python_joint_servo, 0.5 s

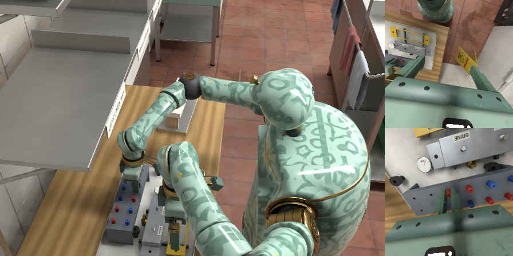R joints 92 22 -96 86 116 -98 95, 508 -88 97, 0 1 -100, 1 100 1, 12. L joints 157 53 -120 126 164 -108 98, 323 230 352, 0 1 -100, 0 100 1, 110. Torso joints 353. Base. Camera 233 870 1221, 7 -75 -66, -99 -11 2
right.servo_j([1.602, 0.391, -1.674, 1.506, 2.033, -1.712, 1.655])
right.gripper.move(0.012)
left.servo_j([2.746, 0.928, -2.096, 2.205, 2.868, -1.893, 1.710])
left.gripper.move(0.110)
torso.move(0.353)
base.move(0.000, 0.000, 0.000)

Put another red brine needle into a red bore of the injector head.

right.servo_j([1.680, 0.396, -1.668, 1.526, 2.125, -1.770, 1.688])
right.gripper.move(0.009)
